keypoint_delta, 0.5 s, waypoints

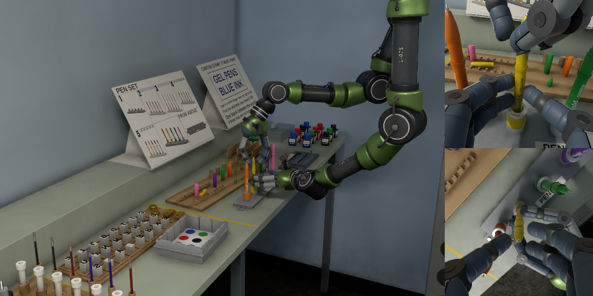R 104 554 1629, 0 100 0, 93 0 36, 15, tips 0 -16 146, 12 18 146, -12 14 147. L 111 621 1632, -88 17 44, 45 0 89, 7, tips 0 12 146, 12 -12 146, -12 -11 146. Base. Camera 1545, 0 30 95, 100 0 0

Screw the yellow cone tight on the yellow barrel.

R503502499498500496500499512t500499500i500499500m500503500 L500500500498500494504500506t500496499i500504499m500503499 B500500500
